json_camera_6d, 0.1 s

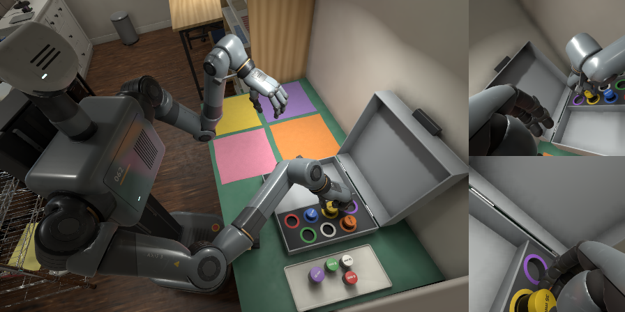R 323 161 771, 13 71 69, 99 -8 -10, 30, tips 16 22 124, 25 68 125, 6 69 125, -13 42 56. L 111 -147 761, 28 64 72, -80 -26 54, 48, tips 16 -15 123, 26 -79 125, 6 -80 125, -15 -79 121. Base. Camera 1599, -13 -58 -80
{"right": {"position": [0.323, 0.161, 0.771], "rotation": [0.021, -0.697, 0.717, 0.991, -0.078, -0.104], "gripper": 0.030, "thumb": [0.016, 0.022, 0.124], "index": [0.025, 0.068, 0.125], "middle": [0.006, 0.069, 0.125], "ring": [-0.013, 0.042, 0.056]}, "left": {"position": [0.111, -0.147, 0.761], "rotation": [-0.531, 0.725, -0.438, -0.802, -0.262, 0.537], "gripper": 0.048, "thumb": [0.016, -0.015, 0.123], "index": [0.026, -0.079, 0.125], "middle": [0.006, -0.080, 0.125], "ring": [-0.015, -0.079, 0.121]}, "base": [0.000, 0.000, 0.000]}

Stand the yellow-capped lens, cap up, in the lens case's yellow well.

{"right": {"position": [0.322, 0.162, 0.772], "rotation": [0.020, -0.696, 0.717, 0.991, -0.079, -0.105], "gripper": 0.015, "thumb": [0.018, 0.032, 0.122], "index": [0.025, 0.063, 0.124], "middle": [0.006, 0.065, 0.124], "ring": [-0.013, 0.042, 0.056]}, "left": {"position": [0.110, -0.147, 0.761], "rotation": [-0.531, 0.726, -0.438, -0.801, -0.262, 0.538], "gripper": 0.048, "thumb": [0.016, -0.015, 0.123], "index": [0.026, -0.079, 0.125], "middle": [0.006, -0.079, 0.125], "ring": [-0.015, -0.079, 0.121]}, "base": [0.000, 0.000, 0.000]}
